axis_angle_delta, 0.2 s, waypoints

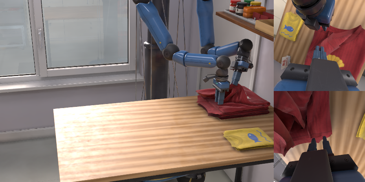R 541 51 93, -1 0 -100, 99 -14 -1, 24. L 514 164 173, 28 -45 -85, -95 -2 -31, 4. Base. Camera 2070 -1130 944, -84 38 -39, 41 91 1

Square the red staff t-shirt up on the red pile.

right position: 0.1 -0.5 0.1; rotation: 0.66 -0.27 0.70 0.7
left position: 0.1 -0.3 0.0; rotation: 0.93 0.38 0.00 0.7; gripper: 0.0
base: 0.0 0.0 0.0
